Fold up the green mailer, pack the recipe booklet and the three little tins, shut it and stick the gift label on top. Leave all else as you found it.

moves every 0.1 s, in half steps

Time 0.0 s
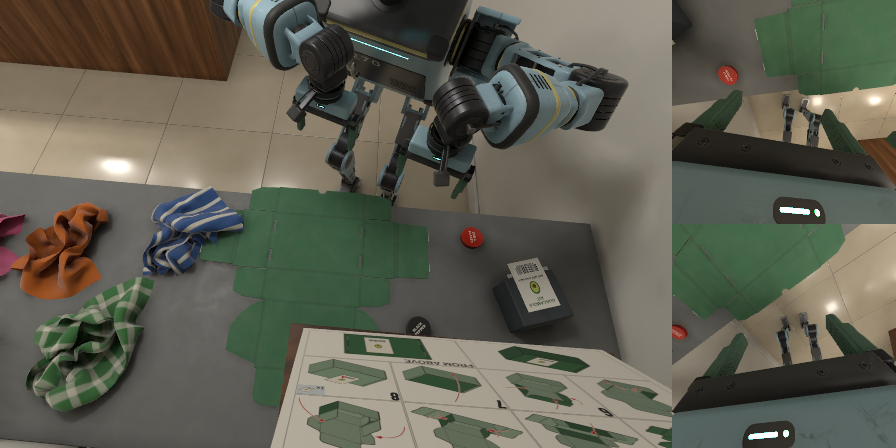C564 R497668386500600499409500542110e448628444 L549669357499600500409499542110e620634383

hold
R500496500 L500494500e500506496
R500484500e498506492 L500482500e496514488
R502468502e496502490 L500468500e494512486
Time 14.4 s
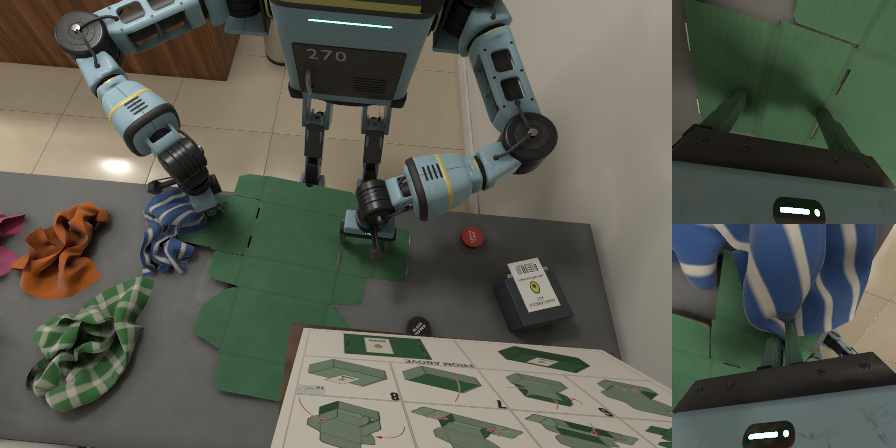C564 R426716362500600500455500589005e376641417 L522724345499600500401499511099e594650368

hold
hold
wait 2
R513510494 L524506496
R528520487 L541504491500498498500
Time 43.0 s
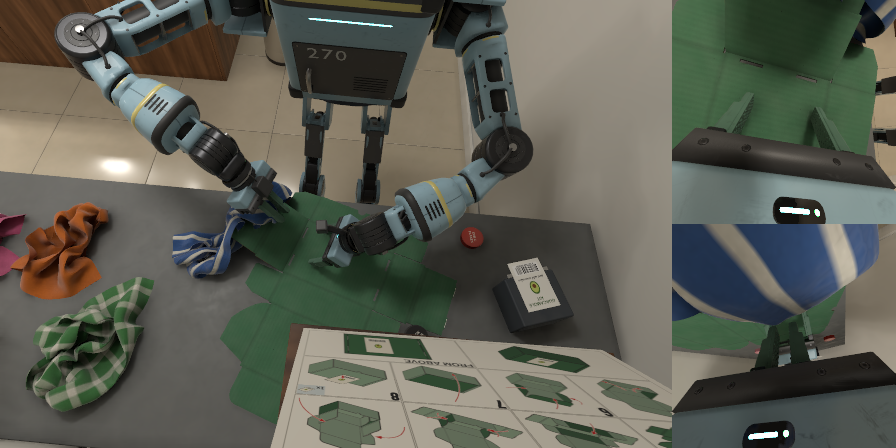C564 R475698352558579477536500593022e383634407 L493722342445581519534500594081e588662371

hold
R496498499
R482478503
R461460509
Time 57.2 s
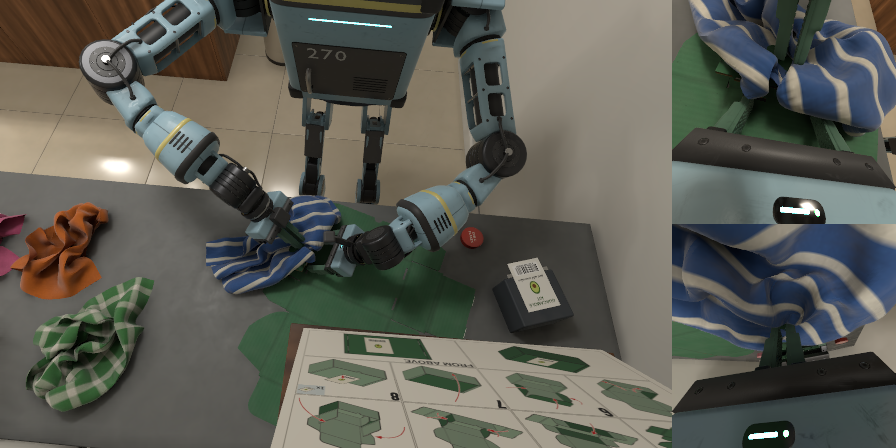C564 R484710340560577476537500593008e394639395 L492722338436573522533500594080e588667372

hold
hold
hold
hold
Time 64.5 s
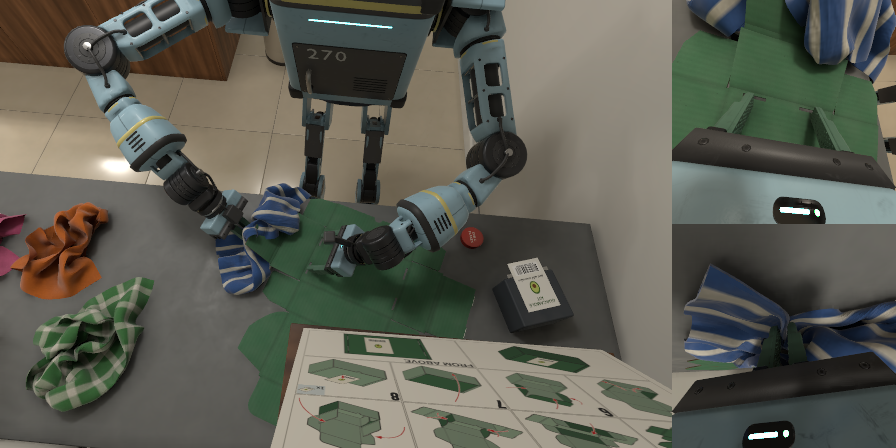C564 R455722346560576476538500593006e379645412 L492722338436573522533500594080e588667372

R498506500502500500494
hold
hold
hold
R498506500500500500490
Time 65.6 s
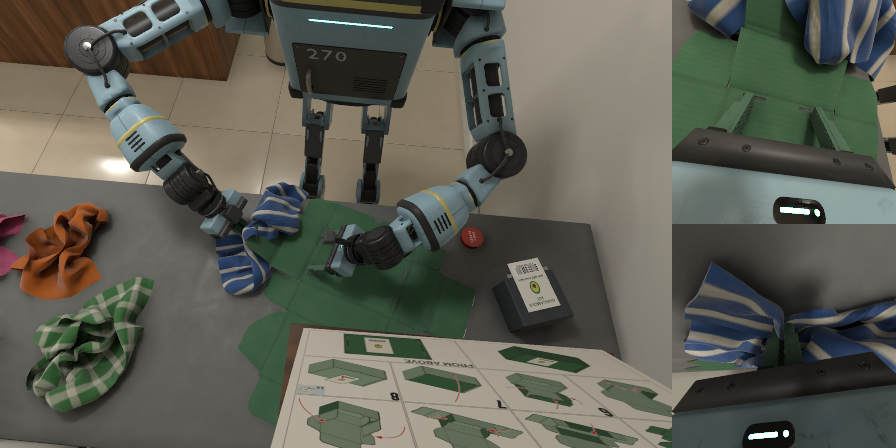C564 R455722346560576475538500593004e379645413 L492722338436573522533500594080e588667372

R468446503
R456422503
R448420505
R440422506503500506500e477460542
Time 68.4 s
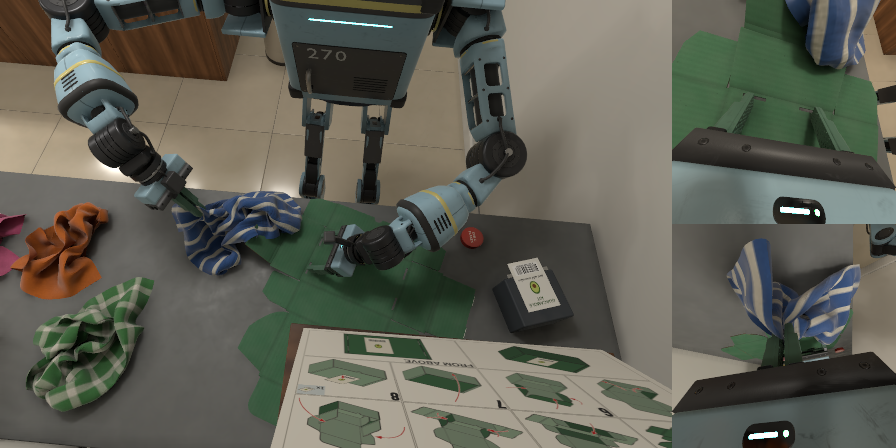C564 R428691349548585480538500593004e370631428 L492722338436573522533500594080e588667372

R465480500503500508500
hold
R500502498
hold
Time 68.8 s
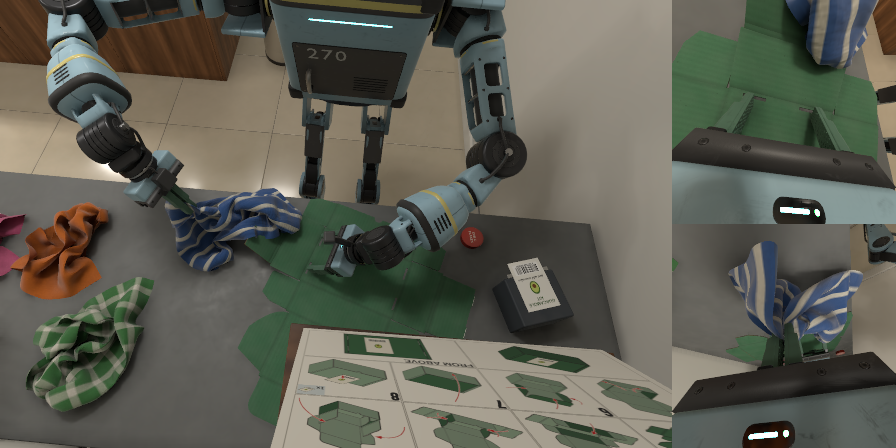C564 R425689349546587481538500593004e370630429 L492722338436573522533500594080e588667372

hold
hold
hold
hold
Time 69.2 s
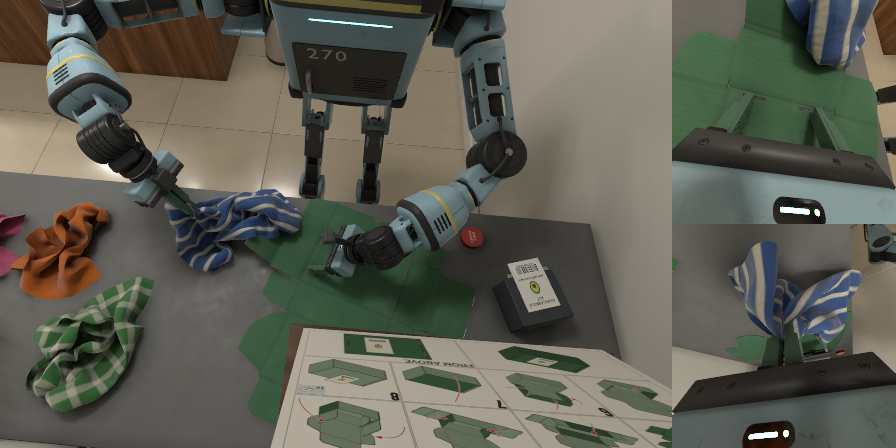C564 R425689349546587481538500593004e370630429 L492722338436573522533500594080e588667372

hold
hold
hold
hold
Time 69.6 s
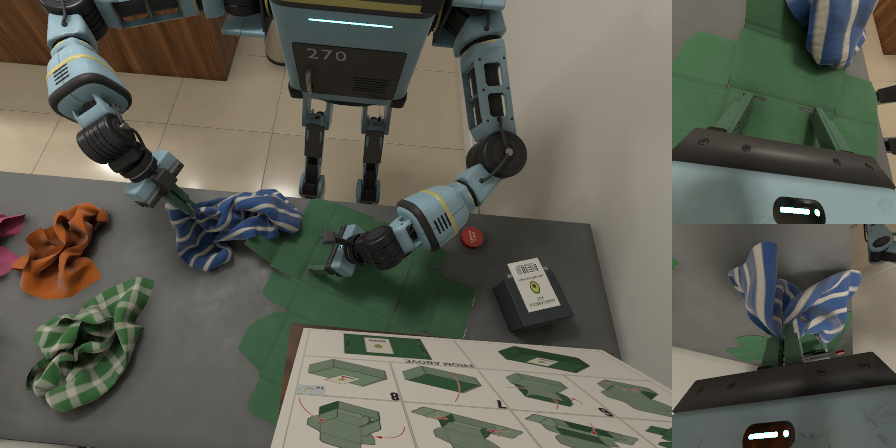C564 R425689349546587481538500593004e370630429 L492722338436573522533500594080e588667372

R465490500503500508500
R433482501507500515500
R419478499507500517500
R425482500507500517500e499484506
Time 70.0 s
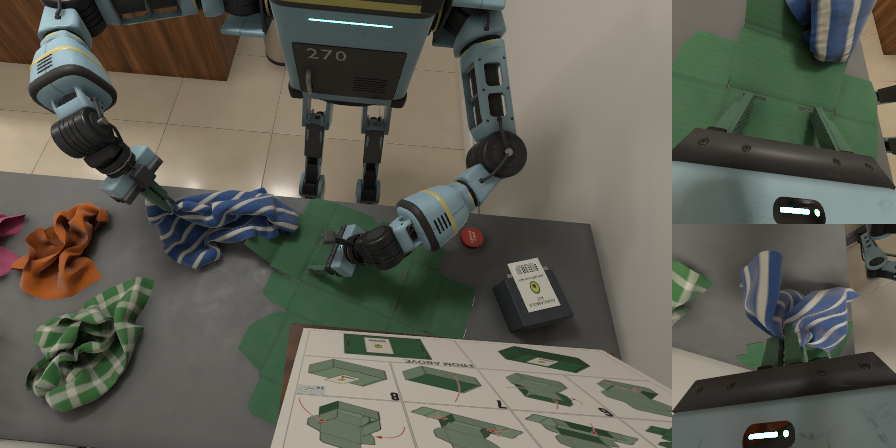C564 R411685349538591484538500593004e369629431 L492722338436573522533500594080e588667372

R453490500
R484498499503500504500
hold
hold
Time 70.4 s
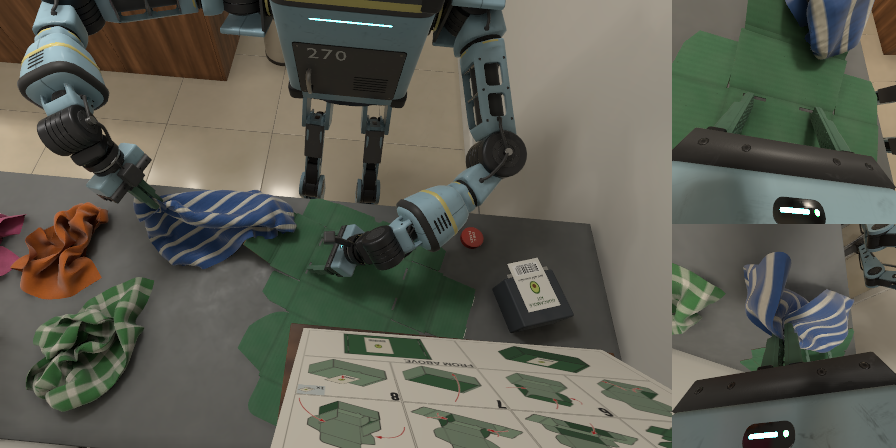C564 R407685350535593486538500593004e369628431 L492722338436573522533500594080e587667373

hold
hold
hold
hold
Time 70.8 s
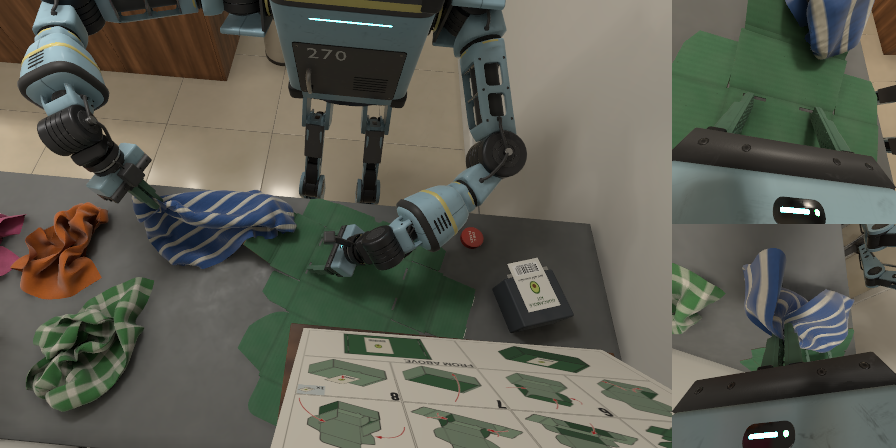C564 R408685350535593486538500593004e369628431 L492722338436573522533500594080e588667373

hold
hold
hold
hold
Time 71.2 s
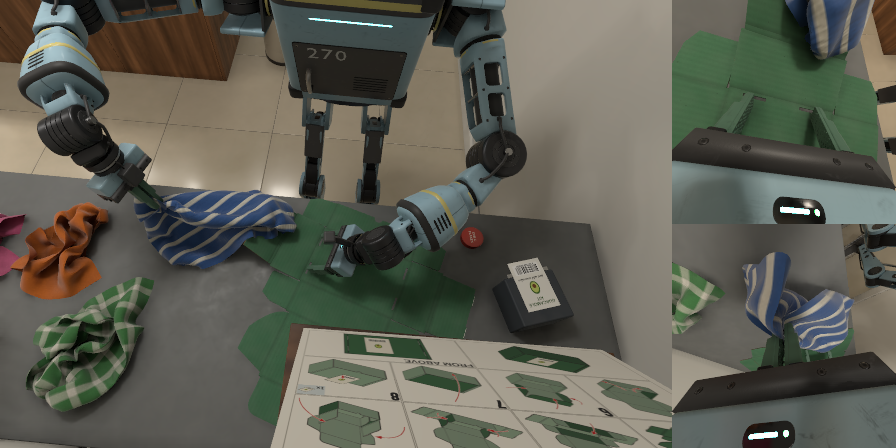C564 R408685350535593486538500593004e369628431 L492722338436573522533500594080e588667373

hold
hold
hold
hold
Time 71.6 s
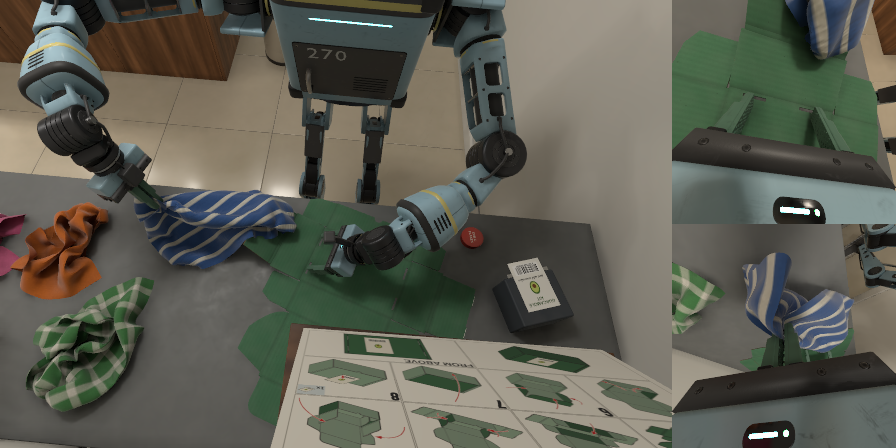C564 R408685350535593486538500593004e369628431 L492722338436573522533500594080e588667373

hold
R488484498
R476466500
R470456501
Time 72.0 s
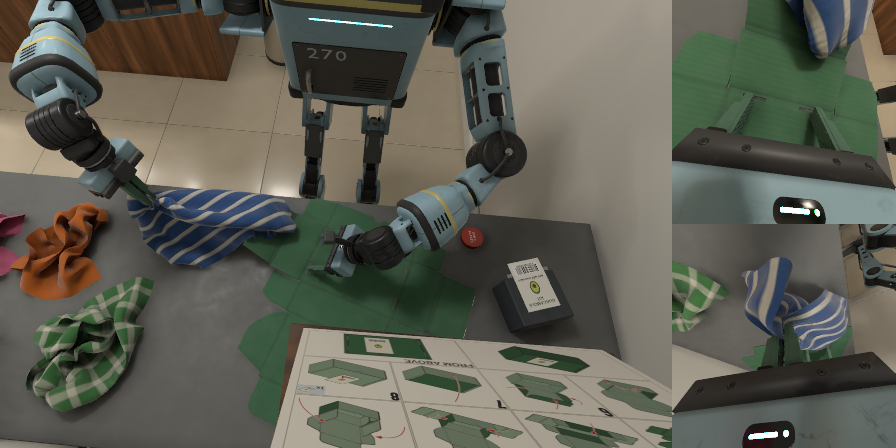C564 R405680350535593486538500593004e369627432 L492722338436573522533500594080e588667373

R474462500
R484478499
hold
R498500498
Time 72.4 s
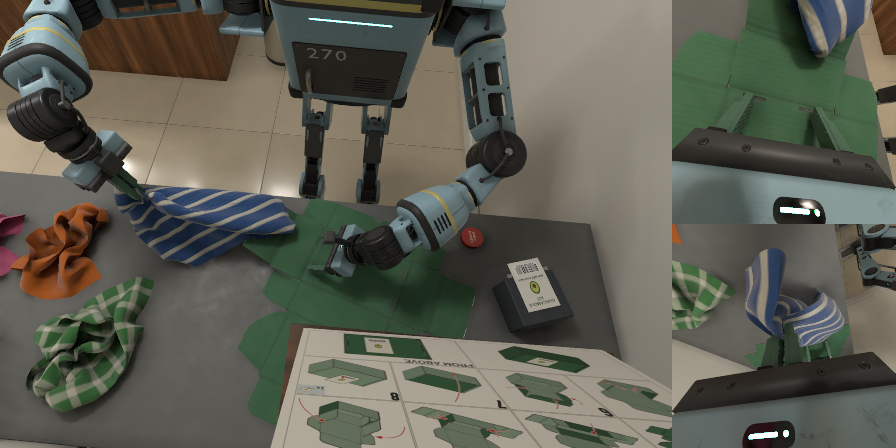C564 R402676350535593486538500593004e369626433 L492722338436573522533500594080e587667373

hold
hold
hold
hold
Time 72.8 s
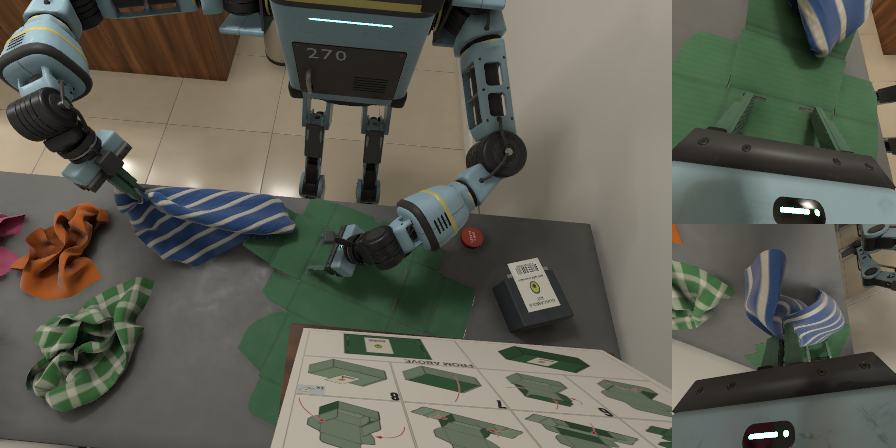C564 R402675350535593486538500593004e369626433 L492722338436573522533500594080e588667373

hold
hold
hold
hold
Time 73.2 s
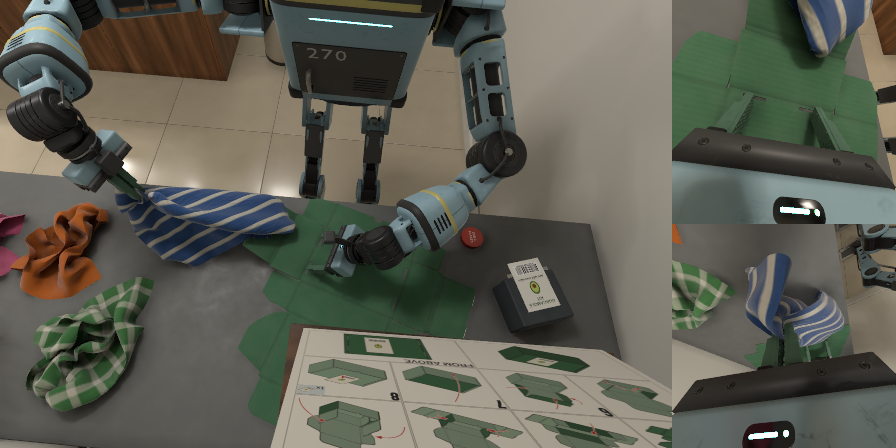C564 R402675350535593486538500593004e369626433 L492722338436573522533500594080e588667373

hold
hold
R483490497
R469482497
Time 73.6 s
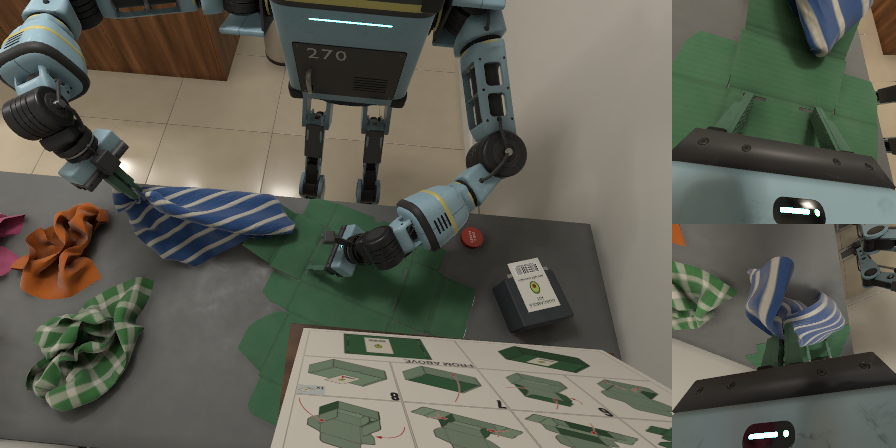C564 R399674350535593486538500593004e369626433 L492722338436573522533500594080e588667373

R475486498
R490496500
hold
hold
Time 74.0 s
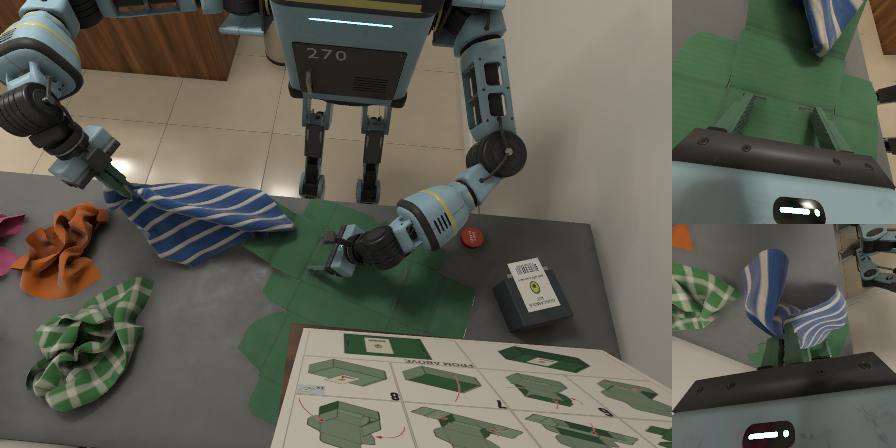C564 R397673350535593486538500593004e369626434 L492722338436573522533500594080e587667373

hold
hold
hold
hold
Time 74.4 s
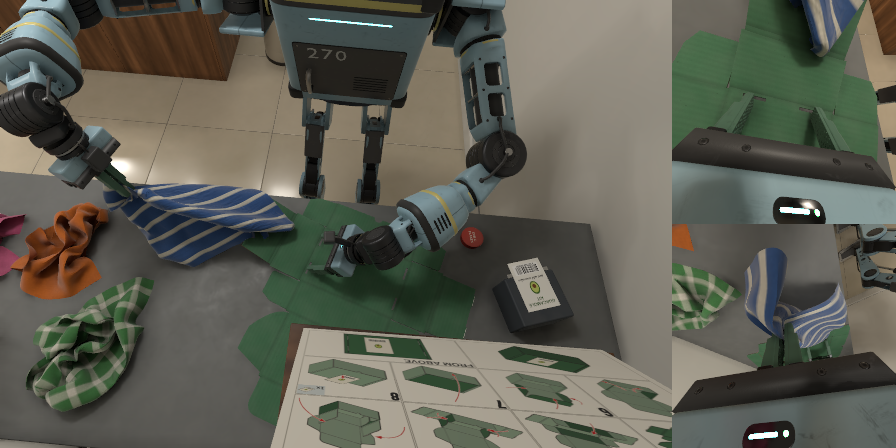C564 R397673350535593486538500593004e369626434 L492722338436573522533500594080e587667373

hold
hold
hold
hold
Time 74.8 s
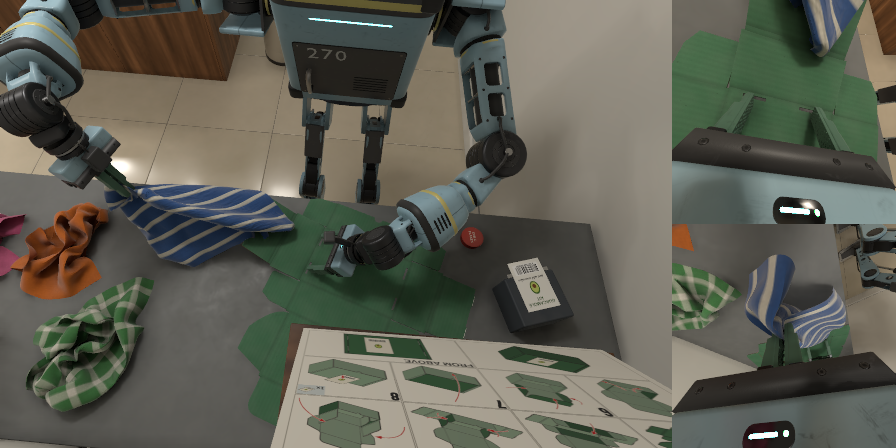C564 R397673350535593486538500593004e369626434 L492722338436573522533500594080e587667373

hold
hold
hold
hold
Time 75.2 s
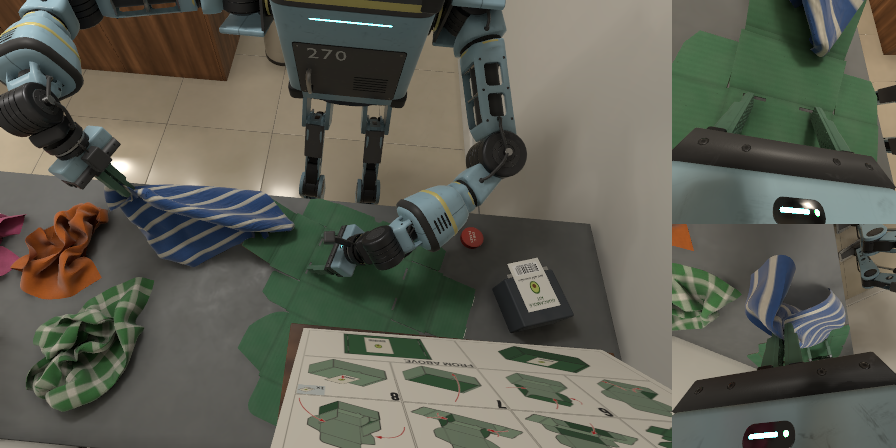C564 R397673350535593486538500593004e369626434 L492722338436573522533500594080e587667373

hold
hold
hold
hold
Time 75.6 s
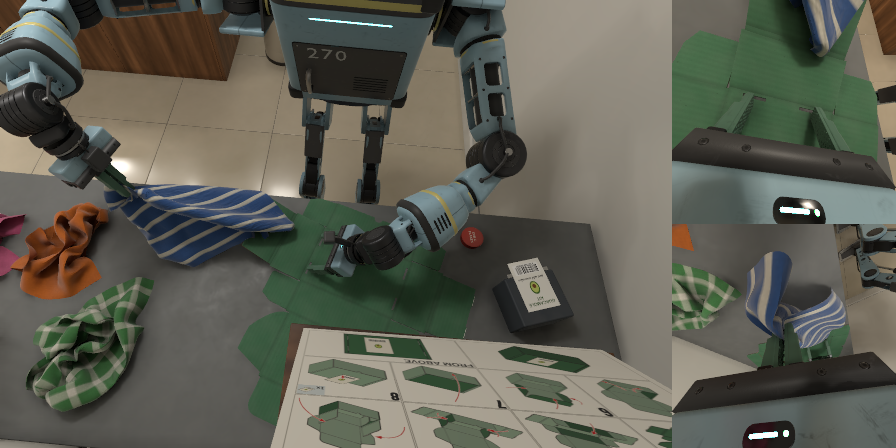C564 R397673350535593486538500593004e369626434 L492722338436573522533500594080e587667373

hold
hold
hold
hold
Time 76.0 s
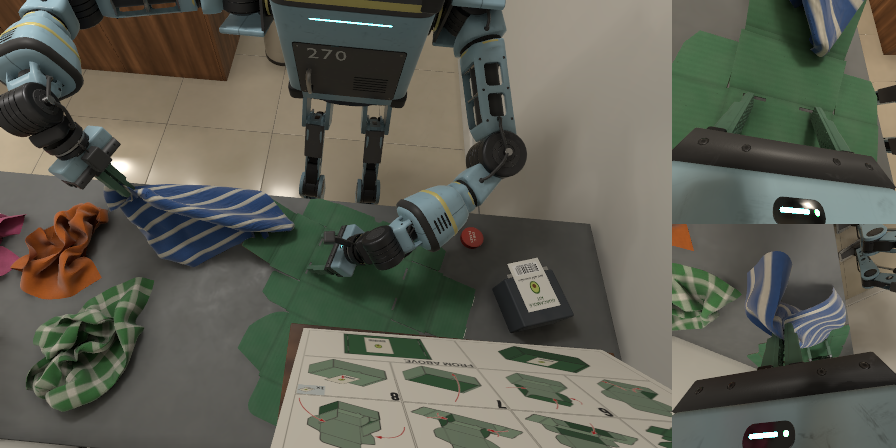C564 R397673350535593486538500593004e369626434 L492722338436573522533500594080e587667373

hold
hold
hold
hold
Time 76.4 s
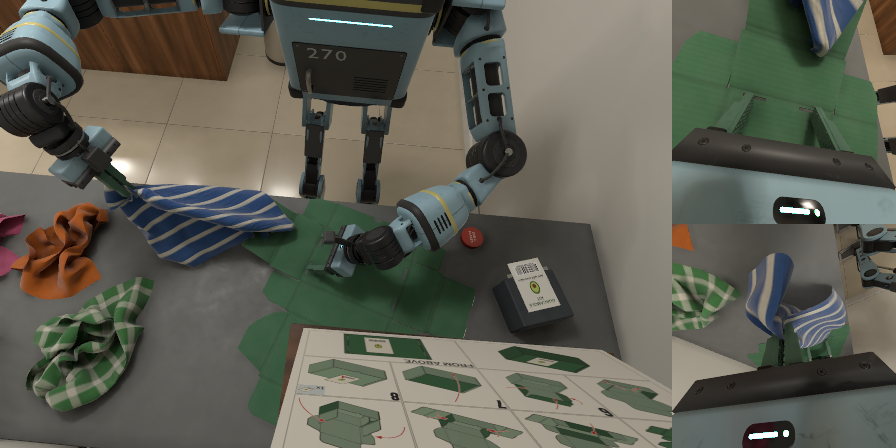C564 R397673350535593486538500593004e369626434 L492722338436573522533500594080e587667373

hold
hold
hold
hold
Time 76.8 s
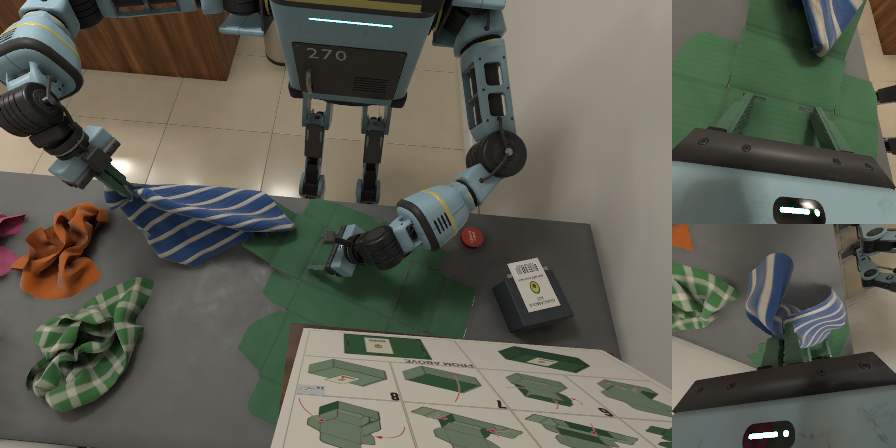C564 R397673350535593486538500593004e369626434 L492722338436573522533500594080e587667373

hold
hold
hold
hold
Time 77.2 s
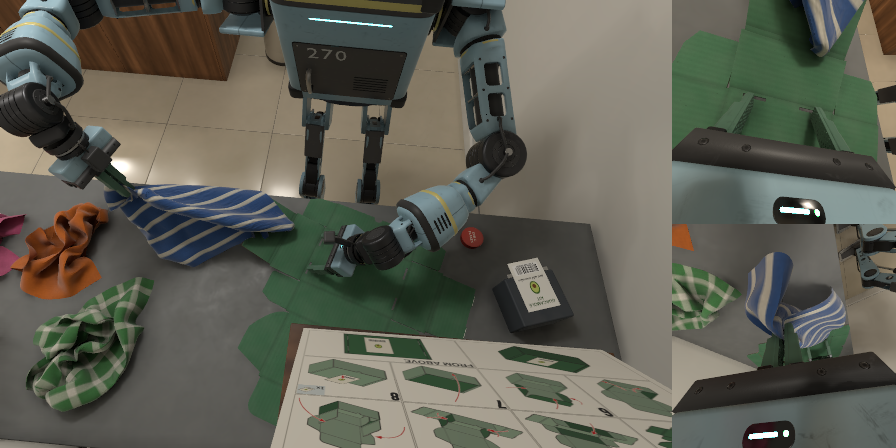C564 R397673350535593486538500593004e369626434 L492722338436573522533500594080e587667373

hold
R496498499
R482492499
R467484499
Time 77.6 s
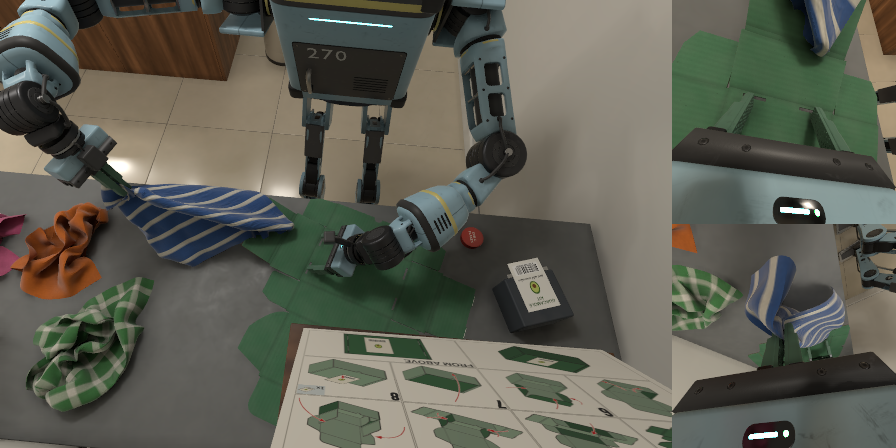C564 R395672350535593486538500593004e369626434 L492722338436573522533500594080e587667373

R474488500
hold
hold
hold
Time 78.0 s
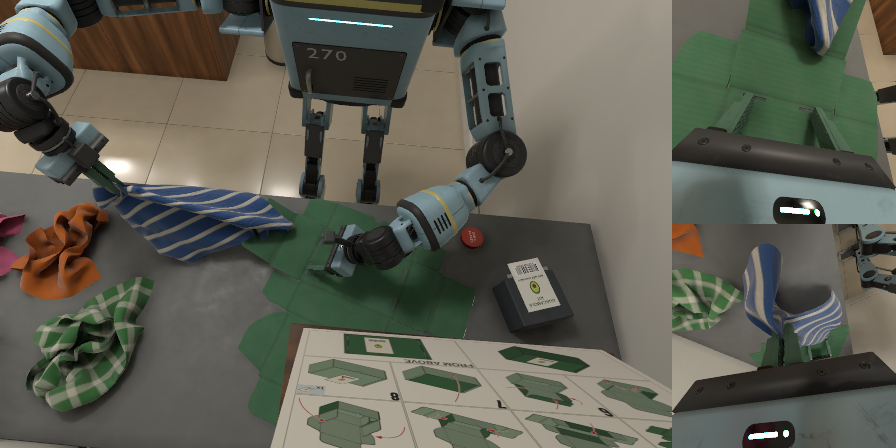C564 R393670350535593486538500593004e368626434 L492722338436573522533500594080e587667373

hold
hold
hold
hold
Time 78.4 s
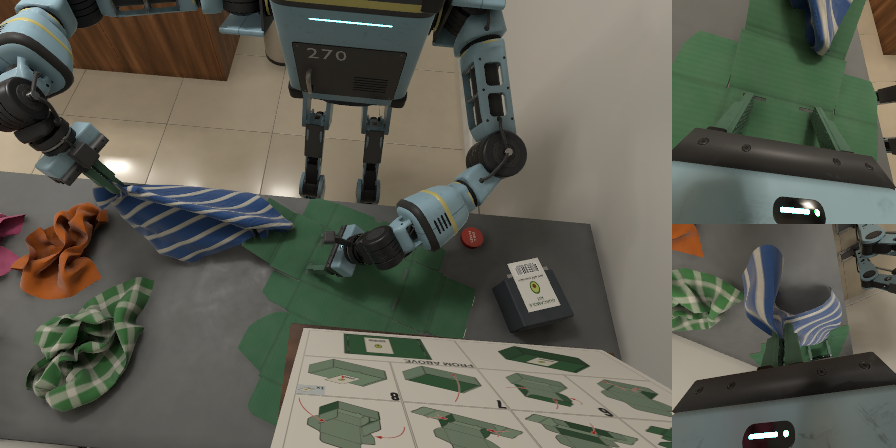C564 R393670350535593486538500593004e368626434 L492722338436573522533500594080e587667373

hold
hold
hold
hold
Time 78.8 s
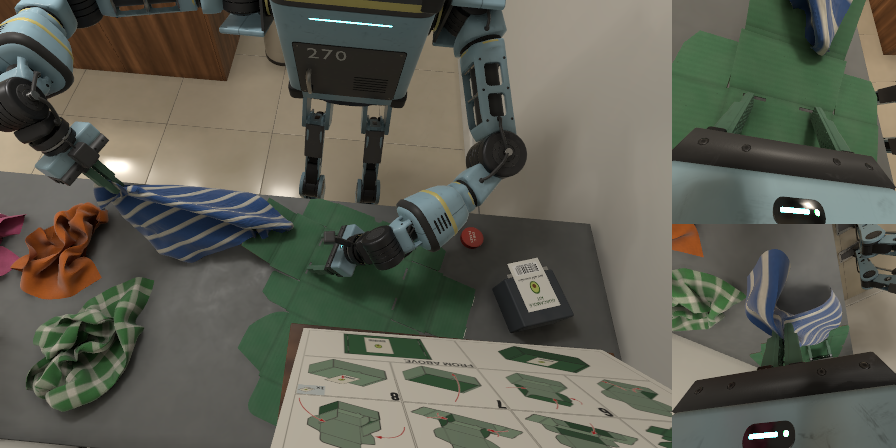C564 R393670350535593486538500593004e368626434 L492722338436573522533500594080e587667373

hold
hold
hold
hold
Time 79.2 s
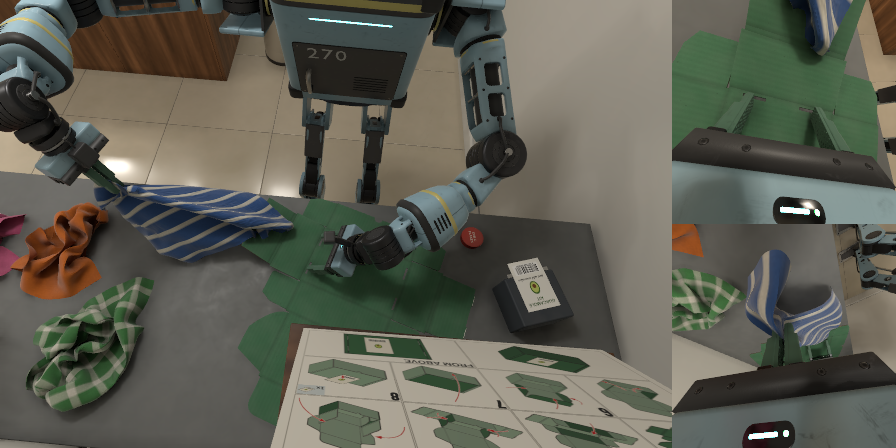C564 R393670350535593486538500593004e368626434 L492722338436573522533500594080e587667373

hold
hold
hold
hold
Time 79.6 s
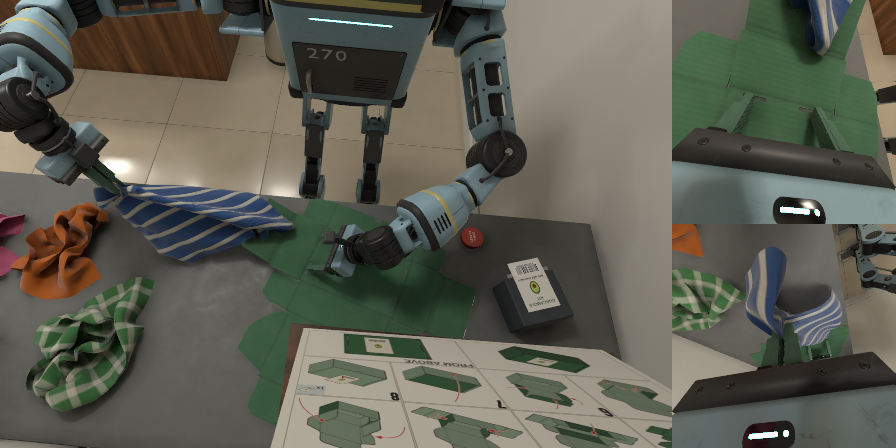C564 R393670350535593486538500593004e368626434 L492722338436573522533500594080e587667373

hold
hold
R477496498
R461490498
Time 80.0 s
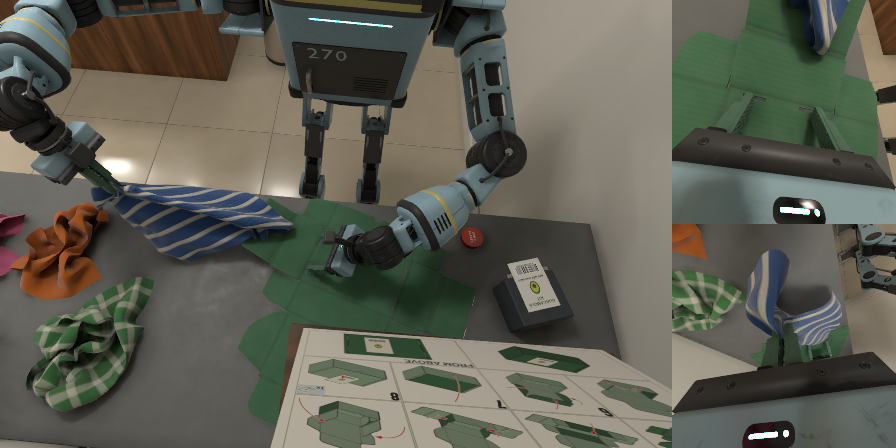C564 R390670350535592486538500593004e368626434 L492722338436573522533500594080e587667373

R467492499
hold
hold
hold
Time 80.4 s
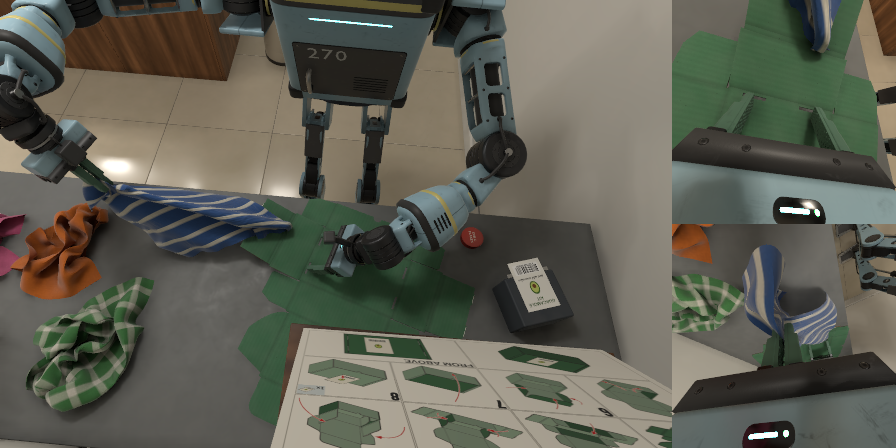C564 R388669350536592486538500593004e368626434 L492722338435573522533500595080e588667373

hold
hold
hold
hold
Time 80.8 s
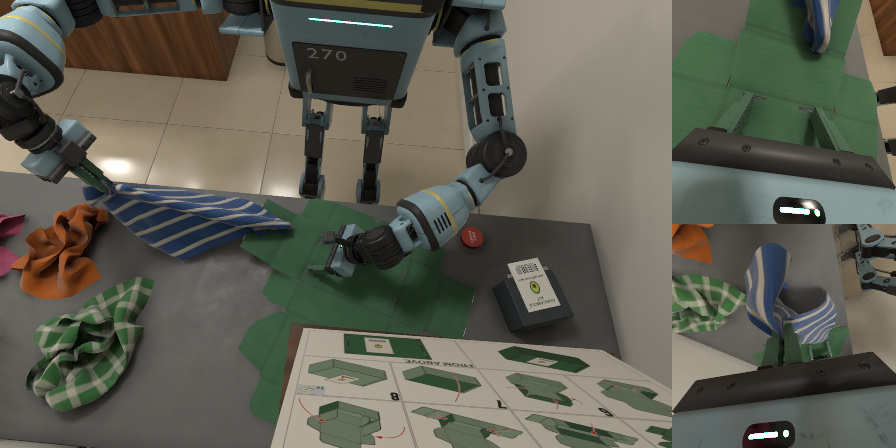C564 R388669350535592486538500593004e368626434 L492722338435573522533500595080e588667373

hold
hold
hold
hold
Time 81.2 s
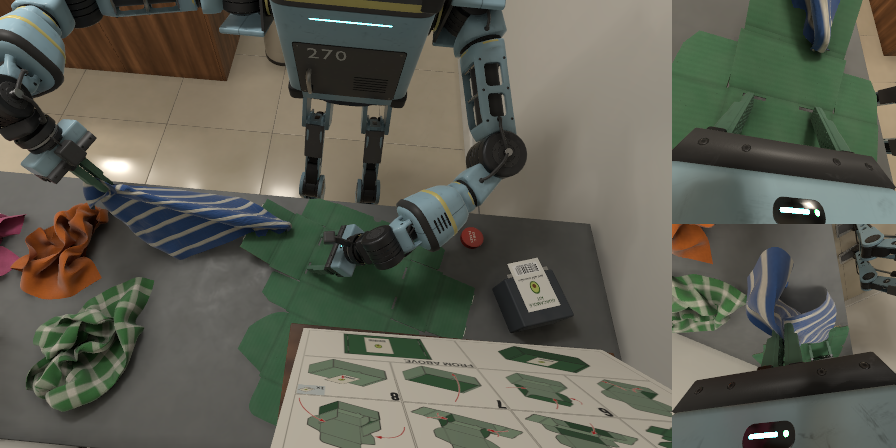C564 R388669350535592486538500593004e368626434 L492722338435573522533500595080e588667373

hold
hold
hold
hold
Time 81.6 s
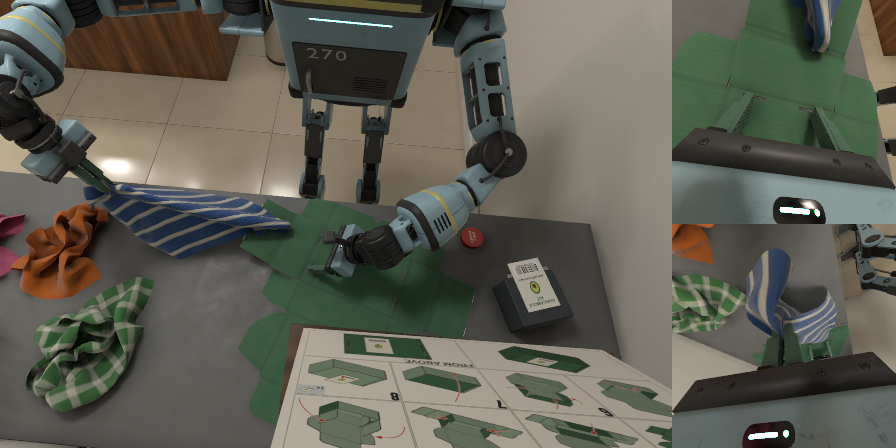C564 R388669350535592486538500593004e368626434 L492722338435573522533500595080e588667373

hold
hold
hold
hold
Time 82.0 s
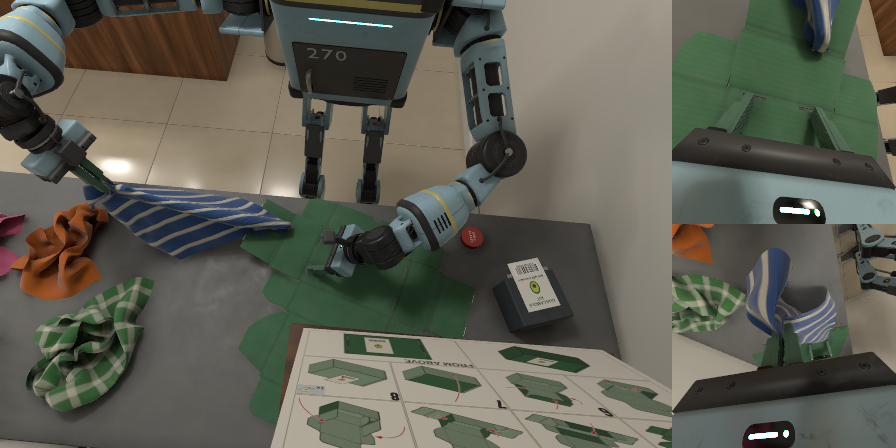C564 R388669350535592486538500593004e368626434 L492722338435573522533500595080e588667373

hold
hold
hold
hold
